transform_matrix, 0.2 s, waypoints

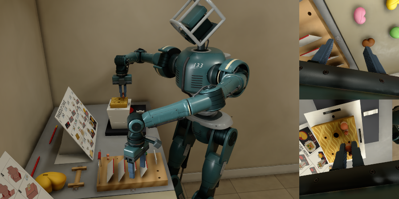R 254 -388 217, 0 1 -100, -76 65 0, 12. L 600 166 151, 0 -1 -100, 95 32 0, 68. Base. Camera 1170 904 836, -61 -70 -38, -75 66 -2
right matrix: -0.647 -0.763 0.002 0.254 -0.763 0.647 0.005 -0.388 -0.005 0.002 -1.000 0.217; gripper: 0.012
left matrix: -0.320 0.947 0.000 0.600 0.947 0.320 -0.006 0.166 -0.006 -0.002 -1.000 0.151; gripper: 0.068
base: 0.000 0.000 0.000

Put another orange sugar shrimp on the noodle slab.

right matrix: -0.647 -0.763 0.002 0.254 -0.763 0.647 0.001 -0.388 -0.003 -0.001 -1.000 0.211; gripper: 0.011
left matrix: -0.320 0.948 0.000 0.600 0.948 0.320 -0.006 0.167 -0.006 -0.002 -1.000 0.151
